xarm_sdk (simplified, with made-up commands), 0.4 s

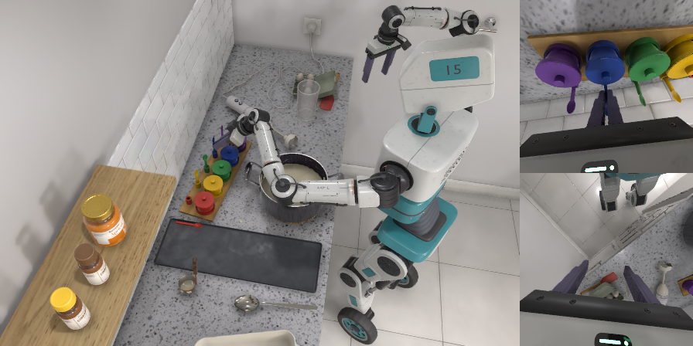R 372 -215 1194, 7 -2 -100, 32 95 0, 85. L 713 329 995, 61 30 -74, -45 89 -1, 6. Base. Camera -235 1132 2320, 42 -47 -77, -75 -66 -1
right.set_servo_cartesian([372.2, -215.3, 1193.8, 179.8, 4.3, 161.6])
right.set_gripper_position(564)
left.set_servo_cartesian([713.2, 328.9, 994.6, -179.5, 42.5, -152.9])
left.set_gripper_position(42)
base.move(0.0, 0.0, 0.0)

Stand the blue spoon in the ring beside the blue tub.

right.set_servo_cartesian([372.2, -215.0, 1194.1, 179.8, 4.3, 161.6])
left.set_servo_cartesian([713.2, 328.7, 982.3, -179.7, 43.0, -153.1])
left.set_gripper_position(168)
base.move(-0.1, 0.0, 0.0)
